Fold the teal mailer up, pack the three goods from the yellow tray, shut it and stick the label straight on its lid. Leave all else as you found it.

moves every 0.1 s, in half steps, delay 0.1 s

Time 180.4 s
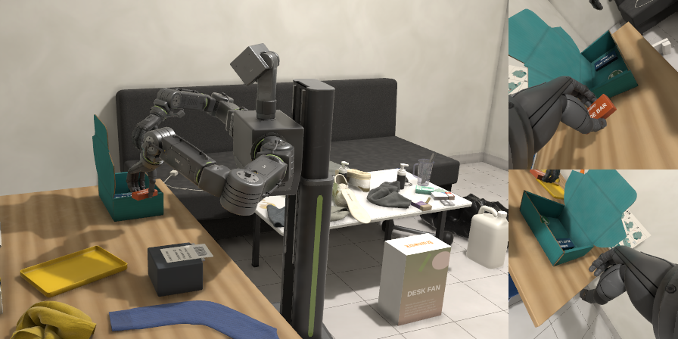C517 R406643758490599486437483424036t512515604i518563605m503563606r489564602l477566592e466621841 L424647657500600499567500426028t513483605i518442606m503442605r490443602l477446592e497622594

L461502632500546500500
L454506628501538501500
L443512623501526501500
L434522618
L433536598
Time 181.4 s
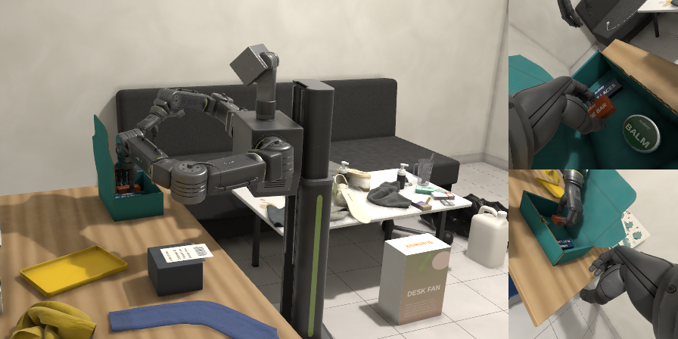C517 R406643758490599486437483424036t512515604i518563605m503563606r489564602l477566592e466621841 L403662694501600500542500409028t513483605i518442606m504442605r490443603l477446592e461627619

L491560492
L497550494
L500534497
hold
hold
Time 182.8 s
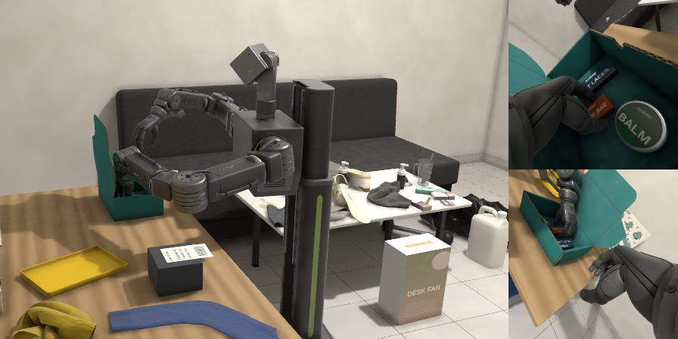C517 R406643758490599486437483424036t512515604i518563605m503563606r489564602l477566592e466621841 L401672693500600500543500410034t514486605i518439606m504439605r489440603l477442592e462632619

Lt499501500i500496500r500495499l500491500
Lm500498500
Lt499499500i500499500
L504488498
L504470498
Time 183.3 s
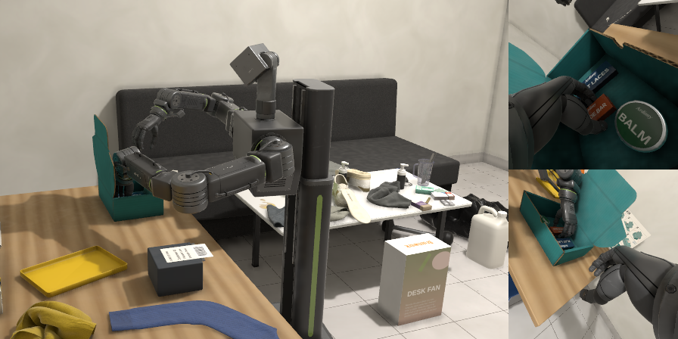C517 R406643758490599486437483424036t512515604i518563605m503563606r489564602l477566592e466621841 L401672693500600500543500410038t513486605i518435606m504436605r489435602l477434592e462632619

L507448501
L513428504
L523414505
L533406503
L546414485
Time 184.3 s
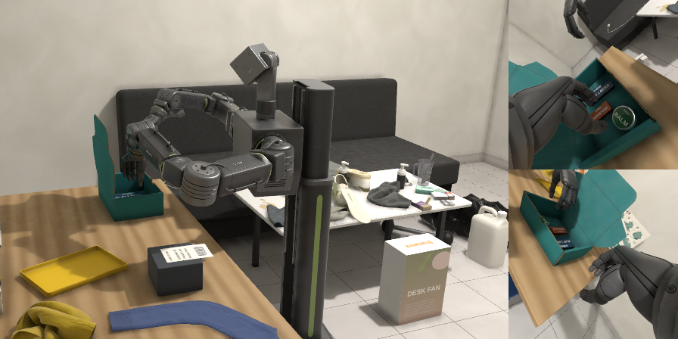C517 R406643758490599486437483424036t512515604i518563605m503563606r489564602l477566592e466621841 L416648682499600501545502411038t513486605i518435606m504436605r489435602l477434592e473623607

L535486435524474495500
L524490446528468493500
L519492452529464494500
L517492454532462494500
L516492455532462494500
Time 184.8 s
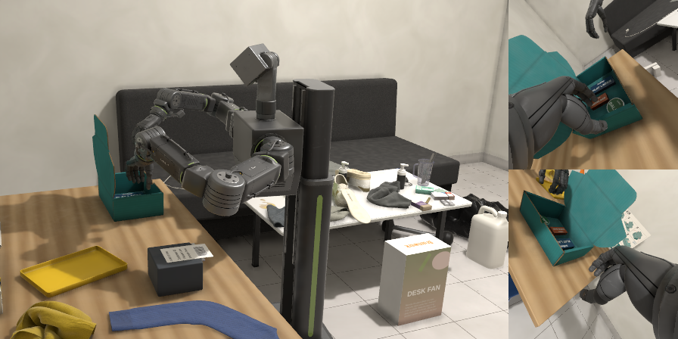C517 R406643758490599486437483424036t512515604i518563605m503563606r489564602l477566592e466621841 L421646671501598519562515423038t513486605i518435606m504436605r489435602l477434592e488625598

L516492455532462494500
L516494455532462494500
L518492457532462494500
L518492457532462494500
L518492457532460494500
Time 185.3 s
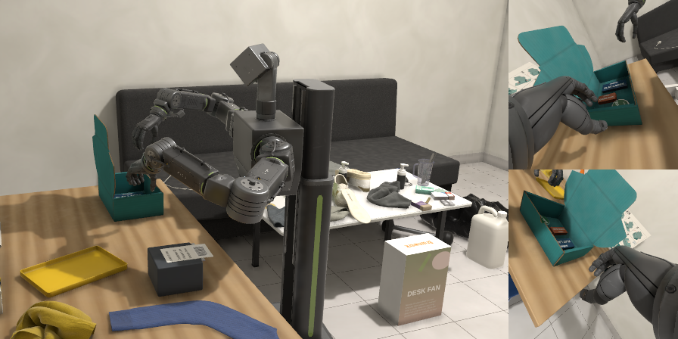C517 R406643758490599486437483424036t512515604i518563605m503563606r489564602l477566592e466621841 L424644663497592540580526447038t513486605i518435606m504436605r489435602l477434592e504627593

L518494457532462494500
L518494457534462495500
L518494457534462495500
L516494458532462494500
L518494459532462494500
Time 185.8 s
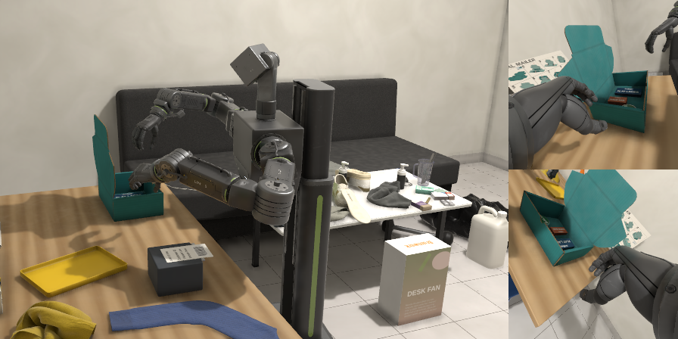C517 R406643758490599486437483424036t512515604i518563605m503563606r489564602l477566592e466621841 L427642655487581557592532476038t513486605i518435606m504436605r489435602l477434592e519626591

L518494459532462494500
L515494465528468496500
hold
L507498490510490498500
hold
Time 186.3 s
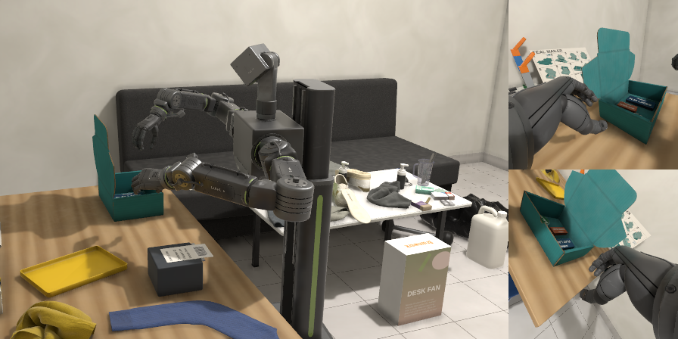C517 R406643758490599486437483424036t512515604i518563605m503563606r489564602l477566592e466621841 L429641650477571567595531499038t513486605i518435606m504436605r489435602l477434592e529624591

hold
hold
hold
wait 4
L501500501 B498497502
B491489509
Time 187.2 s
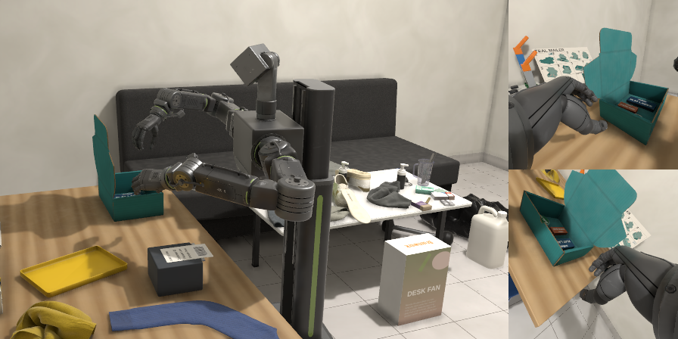C517 R406643758490599486438483424036t512515604i518563605m503563606r489564602l477566592e466621842 L429642650477571567595531500038t513486605i518435606m504436605r489435602l477434592e530624592

L502498504 B481477518
B472466526
B467458532
B464455535
B464455535
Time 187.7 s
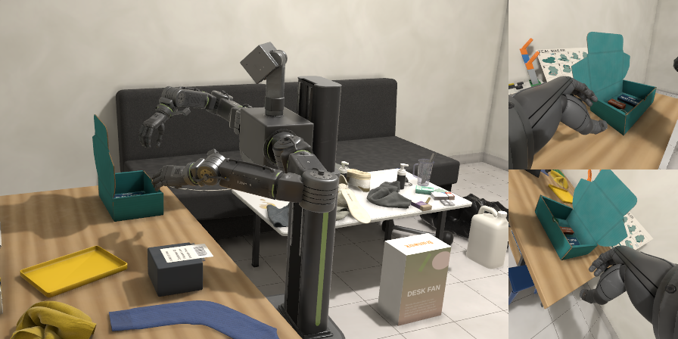C517 R411642767491599485444483419036t512515604i518563605m503563606r489564602l477566592e465621853 L443641661471571565595531508038t513486605i518435606m504436605r489435602l477434592e545624607

B467459532
B473466527
B481477518
B491489509
hold
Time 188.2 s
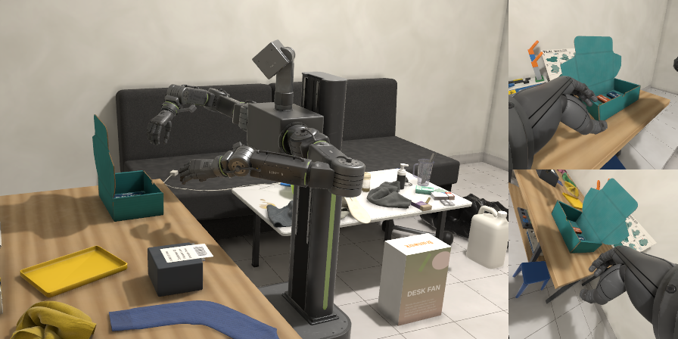C517 R416643778493598484452483414036t512515604i518563605m503563606r489564602l477566592e460621869 L458641676465571561593531517038t513486605i518435606m504436605r489435602l477434592e568624635

hold
hold
hold
hold
hold
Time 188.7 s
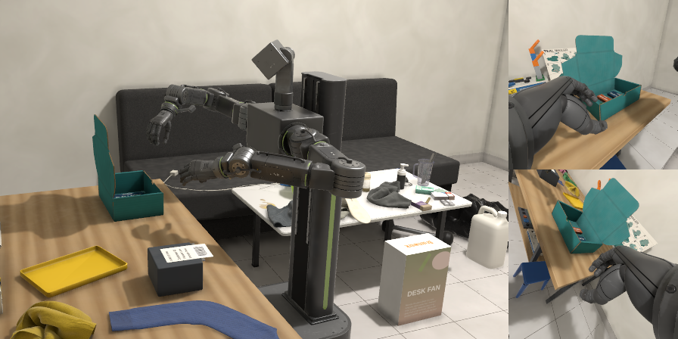C517 R416643777493599485452483414036t512515604i518563605m503563606r489564602l477566592e460621869 L458641674465571562593531517038t513486605i518435606m504436605r489435602l477434592e567624635

hold
hold
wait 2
R501500501e501490501 L501500501e500490500
Re503484503 Le500484500
Re506476503 Le500476500
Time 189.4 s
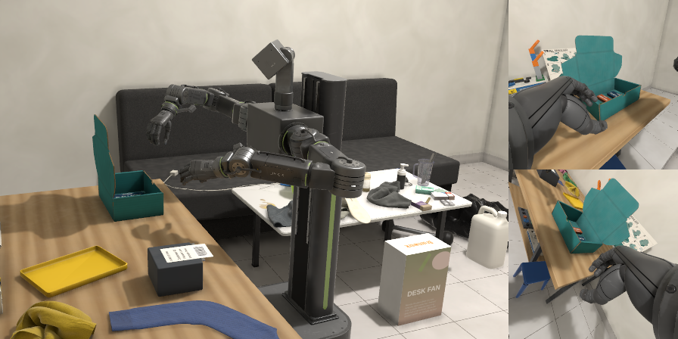C517 R416643777493599485452483414036t512515604i518563605m503563606r489564602l477566592e460620869 L458641674465571562593531517038t513486605i518435606m504436605r489435602l477434592e567623635

Re506472503 Le500474500
Re507468504 L503500500e500470500
Re507462504 Le500466500
Re506458503 Le499462499
R503500500e506454503 Le497458500
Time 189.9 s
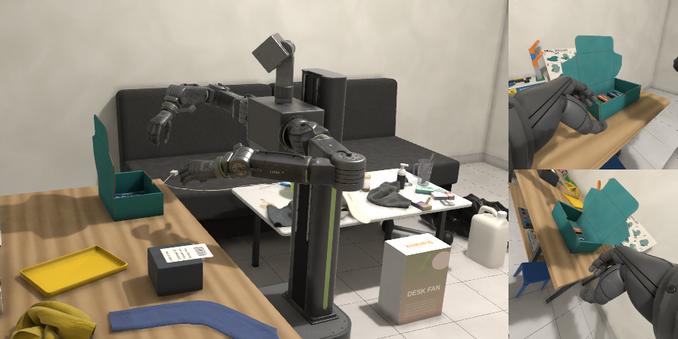C517 R416643777493599485452483414036t512515604i518563605m503563606r489564602l477566592e461615870 L458642674465571562593531517038t513486605i518435606m504436605r489435602l477434592e568619635

Re504452501 Le496456499
Re503450503 L501500501e493456499
Re501450501 Le493456499
Re500450500 Le493458499
Re500450500 Le493458499
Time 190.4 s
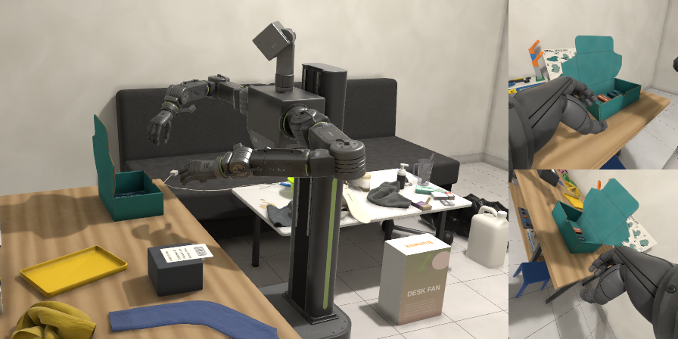C517 R416643776493599485452483414036t512515604i518563605m503563606r489564602l477566592e462604870 L458642674465571562593531517038t513486605i518435606m504436605r489435602l477434592e567609634

Re499450499 Le491458498
Re497450497 Le490460499
Re494450497 Le490462499
Re493450496 Le490462499
Re493450496 Le490464499
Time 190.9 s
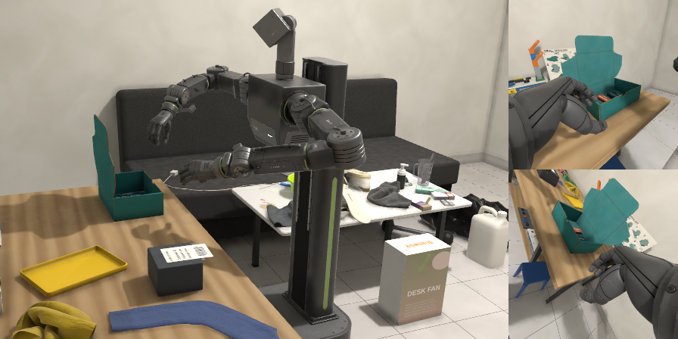C517 R416643777493599485452483414036t512515604i518563605m503563606r489564602l477566592e462594870 L458642674465571562593531517038t513486605i518435606m504436605r489435602l477434592e565601634

Re491450495 Le489466501
Re490450493 L503498500e490470502
Re490454493 Le492474503
Re490460493 Le494480503
Re491468495 Le494486503
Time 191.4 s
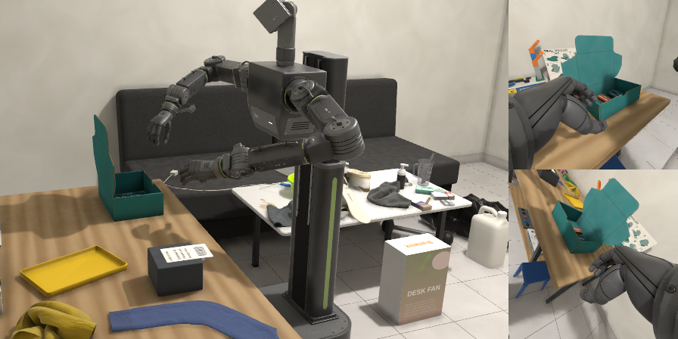C517 R416643776493599485452483414036t512515604i518563605m503563606r489564602l477566592e460586869 L458641674465571562593531517038t513486605i518435606m504436605r489435602l477434592e563596634

R503496500
Re496482496 Le497494503
hold
hold
hold
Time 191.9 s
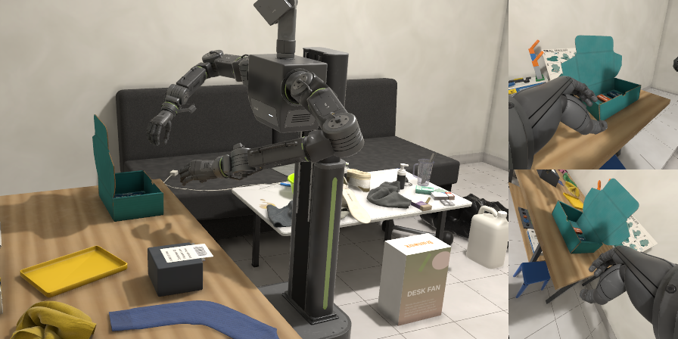C517 R416643776493599485452483414036t512515604i518563605m503563606r489564602l477566592e459581868 L458642674465571562594531517038t513486605i518435606m504436605r489435602l477434592e563594635

hold
R501498501
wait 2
R481494488488506489500t500501500i500499500m500499500r500496500l500496500 L469490472511492499500t500495500i500505500m499504501r500505500l500505500
R461490475478514480500t501512498i500493499m500496499 L436484442521484498500t501487498i499507499m499502500
R442488463469518472500t500502500i500497500m500497500r500498500l500498500 L407480418531478496500t500497500i500503500r500501500l500502500
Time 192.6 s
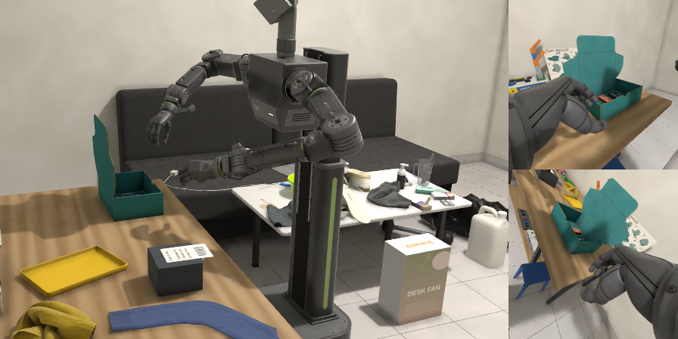C517 R415642776495598482451482415034t513516604i518563605m503563605r489562602l477564592e458581868 L456641672464569563593530520033t513483605i518438606m504438605r489438602l477436592e562594635

R433486458466522469500t501508499i500495499m500497499r500499500l500499500 L395478408535476497500t500493498i500505499m500503499r500501500l500501500
R431486460463522469500t502521494i499488497m500493498 L393476406535474497500t499503500i500499500m500502500
R431484460462522468500t500498501i500501500m500499500 L395474408535474497500i500499500e418530504
R433486461462522468500t499491502m500502501 L398474413535472497500t500504501e417522506
R433486461463524466500 L403478423537472498500
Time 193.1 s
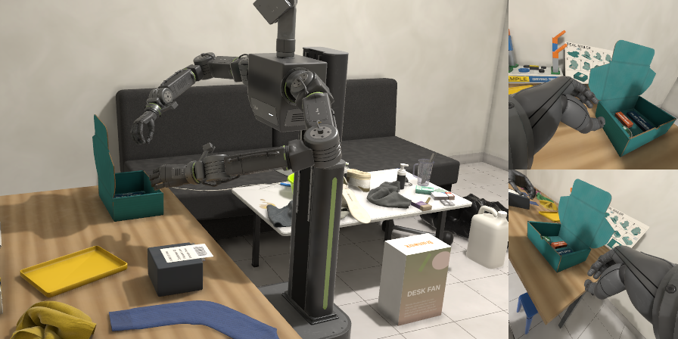C517 R402640767512591460435476428015t514528603i517555604m503557604r489560602l477562592e451584863 L435636655456555571589520540027t512480604i518441605m503440605r489440602l477438592e550602635

R431486460463524466500 L415482442540470501500
R434488459463524466500 L430488461540470504500e447540520
R436488458462524468500 L442490477543468506500e460544523
R437488459462524468500 L448492488543468506500e464546524
R436488458462522468500 L452494494544468508500
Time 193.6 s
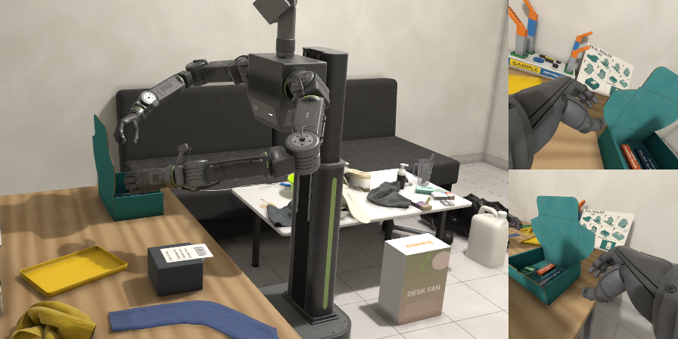C517 R389637758523574436420477445028t513519604i518560605m503560605r489560602l477562592e444590855 L419633645441534573579507560028t513481604i518440605m503440605r489440602l477438592e537608638

R436488458463522466500 L450494495544468508500
R437490459463524466500 L452494497544468508500
R441490458464524468500e486564447 L455492497541470508500
R450492460463526469500e493568451 L469494499530478506500
R457492464465528471500e501568455
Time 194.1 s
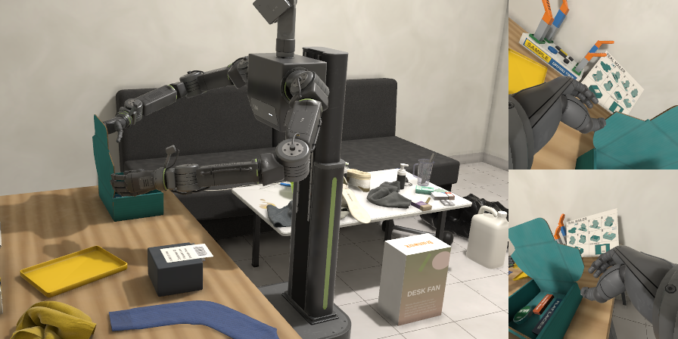C517 R375634748525547415407486465028t513519604i518560605m503560605r489560602l477562592e439603844 L408631644425509565564490576028t513481604i518440605m503440605r489440602l477438592e529616643

R463494466466530469500e502562459 L494498500
R466492466467532471500e502552462
R467492465467532471500
R467492465467532471500
R470494465466532469500
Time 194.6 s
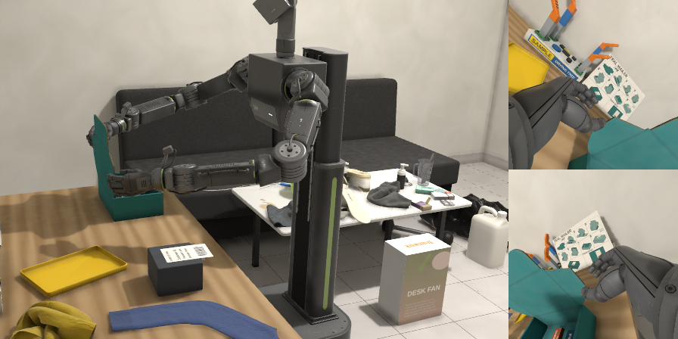C517 R368632741514522403401501486028t513519604i518560605m503560605r489560602l477562592e439613836 L407631644423506563562488577028t513481604i518440605m503440605r489440602l477438592e529616643

R471492466466530472500
R480494474475522480500
hold
hold
hold
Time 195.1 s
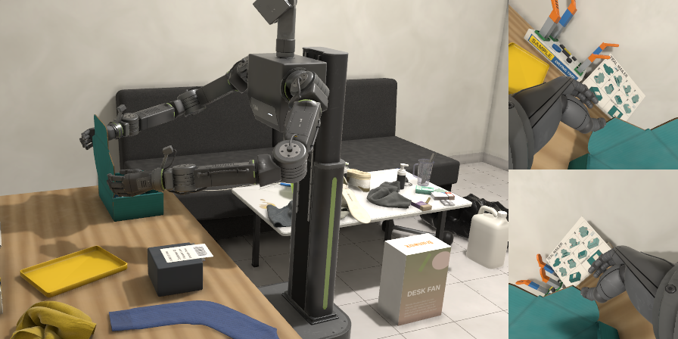C517 R363631736502506400401512499028t513519604i518560605m503560605r489560602l477562592e439616831 L407631644423506563562488577028t513481604i518440605m503440605r489440602l477438592e529616643

R501498501
hold
R504498498 L500498503
R513498480 L491498525
R523498459 L480498546
R533498443500502500500 L471498565
R532498440 L468498571
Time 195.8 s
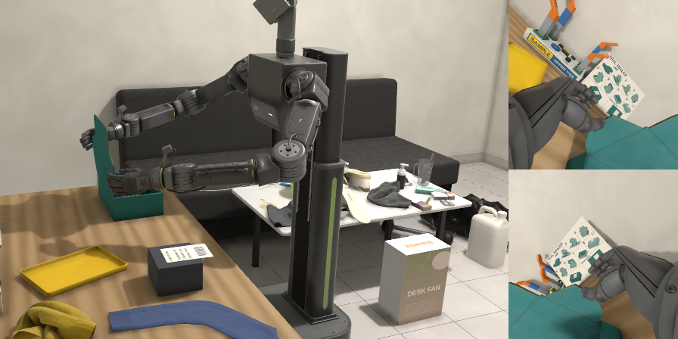C517 R365631732502506400401512499028t513519604i518560605m503560605r489560602l477562592e438616829 L405631647423506563562488577028t513481604i518440605m503440605r489440602l477438592e526616644

R526498456 L477498555
hold
R509498490
hold
hold
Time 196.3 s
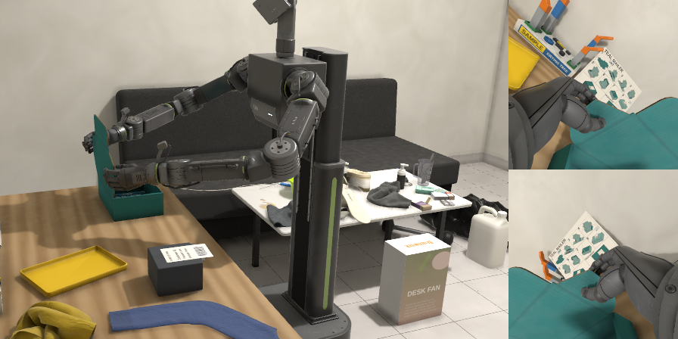C517 R368631725501506400401513500028t513519604i518560605m503560605r489560602l477562592e436615827 L401631656423506563562488577028t513481604i518440605m503440605r489440602l477438592e523614644

hold
Rt500503500i500498500m500497500r500497500l500497500 Lt500497500i500502500m500502500r500502500l500503500
Rt500506500i500496500m500495500r500495500l500495500 Lt500495500i500505500m500505500r500505500l500505500
Rm500495500r500495500l500495500 Lt500495500l500505500
Rt500505500i500496500m500495500r500495500l500495500 Lt500495500i500505500m500505500r500505500l500505500
Rt500504500i500496500m500495500r500495500l500495500 Lt500496500i500505500m500505500r500505500l500505500
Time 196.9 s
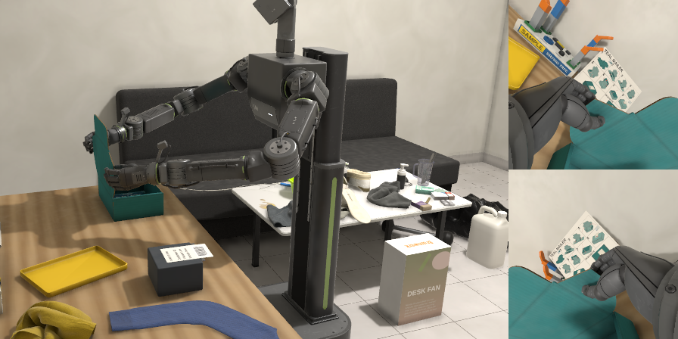C517 R369631725501506400401513500019t513524604i518556605m503555605r489555602l477557592e436615827 L401631656423506563562488577019t513476604i518445605m503445605r489444602l477443592e523614644

Rt500504500i500496500m500495500r500495500l500495500 Lt500496500i500505500m500505500r500505500l500505500
Rt500504500i500496500m500495500r500495500l500495500 L501498501t500496500i500505500m500505500r500505500l500505500
Rt500504500i500496500m500495500r500495500l501500500 Lt500499500i500505500m500505500r500505500l500502500
Rt500499500i500496500m500495500r500495500 Lt500501500i500505500m500505500r500505500l500499500
Ri500496500m500495500r500495500l500501500 Li500506500m500505500r500505500
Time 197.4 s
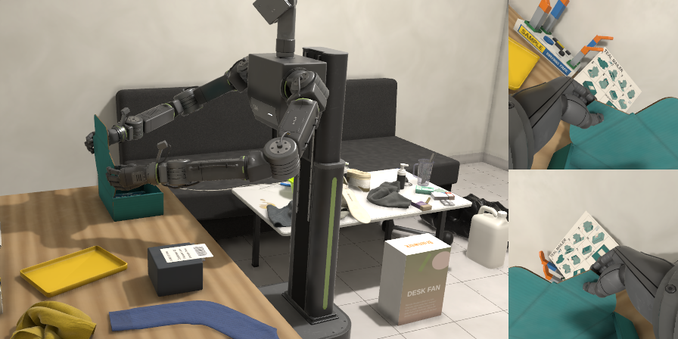C517 R369631725501506400401513500008t513529605i518551605m503548605r489548602l477552592e436615827 L401631656423506563562488577008t513473605i518452605m503452605r489451602l477448592e523614644

Ri500495500m500495500r500499500 Lt500498500i500504500m500501500r500506500l500501500
Ri500495500 Lt501490497i500503498m500501499l500501500
Ri500495500 Lt502482494i499506496m500502498r501503499
Rt501509498i500498499m500498499r501498499l500499500 Lt502478491i499507495m501504497r501505498l500502500
Rt501517495i499495497m500496498r501497499 Li499507497
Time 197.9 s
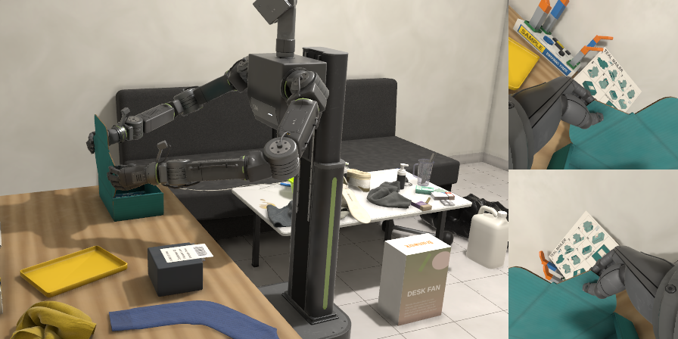C517 R369631725501506400401513500004t513527605i518543606m503543606r489546602l477553592e436615827 L401631656423506564563488577000t513470604i517458604m503456604r489455603l477448592e523615644

Rt502522491i499493495m501494496l500498500 Lt502482493r501506497
R503498503500502500500t502519492m501492495r500497499 L504498501i500508497l501503499
R510496504501514501500i500491496m501490495r500496498l500498500 L510496507500488500500i500508496e499478489
R519496506503526503500 L518496513499474499500r501505498e500462482
R529496507504536501500l501498500 L525496517496462499500l500501500
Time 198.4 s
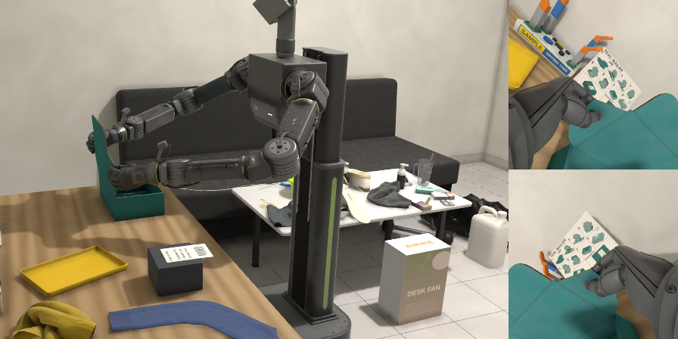C517 R369631725499506400401512501000t513532604i517543604m503543606r489546602l476551592e436614828 L401631656422506563562488578000t513469604i517458604m504456604r490456603l477451592e523614644

R533496505506542503500t502518493m501491495e489476503 L527498521494456497500
R536498502506544503500 L527500524496454496500
R534498498506544503500 L523500529496454496500
R535500497504544501500l500498499 L520500532496456496500
R538498491504540501500 L519500536496460496500
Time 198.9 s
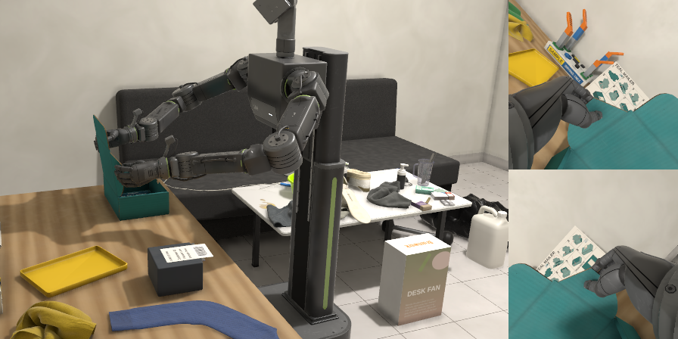C517 R373631726473509404405510528000t513532604i519543604m503542606r489545602l477550592e435611829 L405630658408509539538490592000t513468604i517457604m504456604r490456603l477450592e523609641

R542498487504536501500 L516500542496464496500
R544498481504532501500 L512500549497470497500
R544500472503528500500 L507500552497474497500
R542500465503526500500 L500502554499476499500t501485494i499511495m500505498l500501500e461544546
R538502458503524500500e514546431 L493502553499476499500e460552556
